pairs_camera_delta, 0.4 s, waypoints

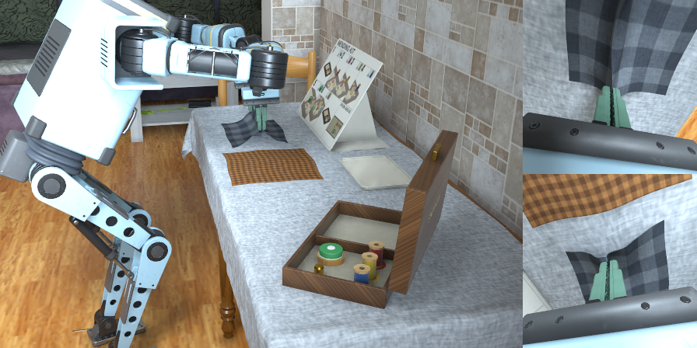R 1 -150 1983, 4 93 37, -99 9 -11, 3. L -31 -227 2175, 4 93 37, -99 9 -12, 3. Base. Camera 658, -1 -93 -37

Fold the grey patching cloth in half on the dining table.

R: position x=+4 y=-83 z=+8 rotation rx=+0.6 ry=+1.0 rz=-2.6 grip=+3 | L: position x=+4 y=-83 z=+5 rotation rx=+0.5 ry=+1.2 rz=-3.0 grip=+3 | base forward=+0 left=+0 turn_left=+0.0
